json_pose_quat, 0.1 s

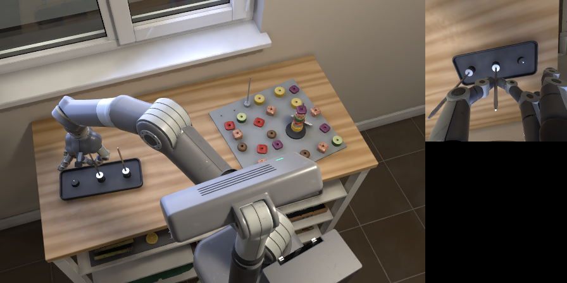R 629 313 980, 0 0 -100, 52 85 0, 0, tips 0 -13 175, 30 105 172, 0 10 178, -30 99 175. Base. Camera -228 314 2266, 48 -26 -84, -48 -88 0
{"arm": {"position": [0.629, 0.313, 0.980], "rotation": [0.001, 0.270, 0.963, 0.001], "gripper": 0.000, "thumb": [0.000, -0.013, 0.175], "index": [0.030, 0.105, 0.172], "middle": [0.000, 0.010, 0.178], "ring": [-0.030, 0.099, 0.175]}, "base": [0.000, 0.000, 0.000]}

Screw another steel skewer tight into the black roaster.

{"arm": {"rotation": [0.001, 0.487, 0.873, 0.001], "thumb": [0.000, -0.001, 0.169], "index": [0.030, 0.109, 0.169], "middle": [0.000, -0.012, 0.166]}}
